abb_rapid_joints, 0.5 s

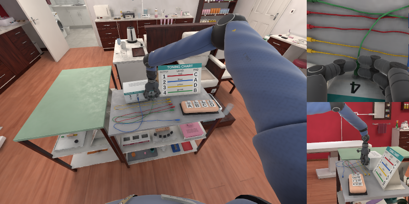R joints 101 10 -127 79 -57 17 54, 865 -4 51, -1 0 -100, -29 96 0, 2, tips 0 -14 159, 15 9 160, -15 11 160. Torso joints 778. Base. Camera 139 -5 745, 70 -1 -71, -2 -100 0
MoveAbsJ [101.1,9.5,-126.9,79.3,-57.3,17.1,54.3], vmax, fine, tool0;
g_MoveTo 1.6;
Set_thumb [0.0,-14.3,159.0];
Set_index [15.2,8.9,160.4];
Set_middle [-15.2,10.7,160.3];
Set_torso [778.1];
Set_base [0.0,0.0,0.0];

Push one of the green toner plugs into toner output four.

MoveAbsJ [100.7,8.6,-127.1,76.8,-57.5,18.1,53.1], vmax, fine, tool0;
g_MoveTo 0.0;
Set_thumb [0.0,0.6,149.9];
Set_index [15.2,-2.9,153.3];
Set_middle [-15.2,-1.2,153.2];
